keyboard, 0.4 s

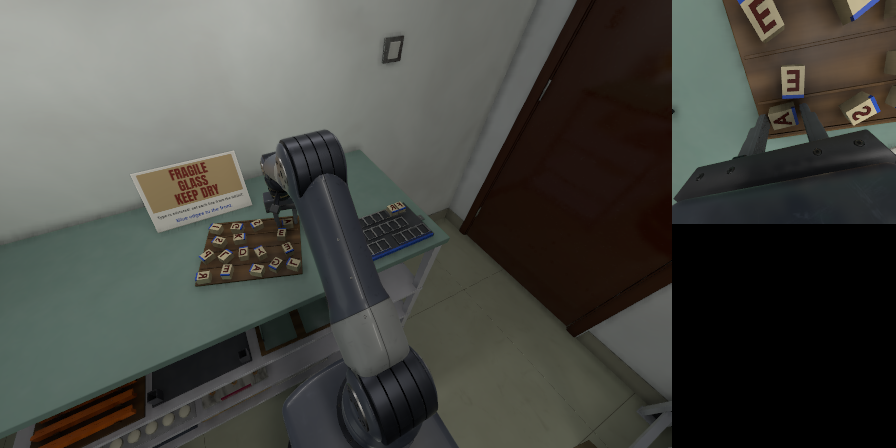R -164 637 611, 0 100 1, -97 0 -26, 46. Base. Head -26 47. Camera 1522, 0 73 68, 100 0 0

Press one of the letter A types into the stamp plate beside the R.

> x22
